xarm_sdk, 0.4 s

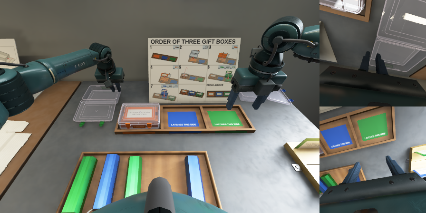R 444 -262 173, 3 -2 -100, 1 -100 2, 74. L 678 212 65, 27 -1 -96, 0 100 -1, 18. Base. Head 0 43. Camera 112 0 477, 73 0 -68, 0 -100 0
right.set_servo_cartesian([443.8, -262.3, 173.3, 179.0, -1.8, 0.8])
right.set_gripper_position(572)
left.set_servo_cartesian([678.0, 211.8, 64.8, -179.1, 15.4, -179.6])
left.set_gripper_position(139)
base.move(0.0, 0.0, 0.0)
head.move(0.0, 43.0)

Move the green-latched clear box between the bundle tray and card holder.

left.set_servo_cartesian([676.2, 212.6, 45.7, -179.1, 15.4, -179.1])
base.move(0.1, 0.0, 0.0)
